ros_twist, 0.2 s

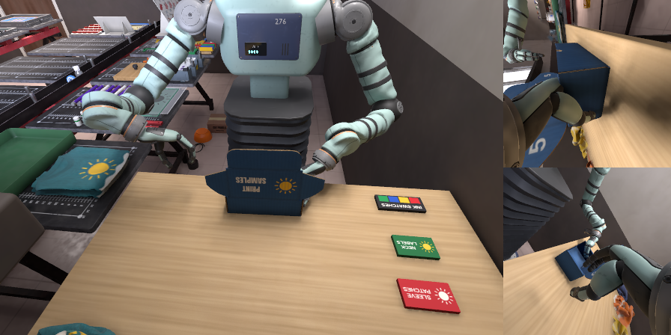R 442 -196 142, 7 26 -96, -25 94 23, 44, tips 13 11 105, 18 68 105, 3 68 105. L 444 116 24, 70 -2 -71, -2 100 -4, 5, tips 8 -31 103, 17 -49 104, 4 -49 104. Base. Camera 941 62 562, -76 -11 -64, -12 99 -3

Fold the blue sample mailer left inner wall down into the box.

right_twist: {linear: {x: 0.000, y: 0.000, z: 0.000}, angular: {x: 0.00, y: 0.00, z: 0.00}}
right_gripper: {position: 0.045}
right_thumb: {thumb_x: 0.000, thumb_y: 0.000, thumb_z: 0.000}
right_index: {index_x: 0.000, index_y: 0.000, index_z: 0.000}
right_middle: {middle_x: 0.000, middle_y: 0.000, middle_z: 0.000}
left_twist: {linear: {x: -0.002, y: -0.003, z: 0.004}, angular: {x: 0.00, y: 0.00, z: 0.00}}
left_gripper: {position: 0.000}
left_thumb: {thumb_x: -0.009, thumb_y: 0.016, thumb_z: 0.005}
left_index: {index_x: 0.000, index_y: -0.008, index_z: 0.000}
left_middle: {middle_x: -0.001, middle_y: -0.006, middle_z: 0.005}
cmd_vel: {linear: {x: 0.000, y: 0.000}, angular: {z: 0.00}}
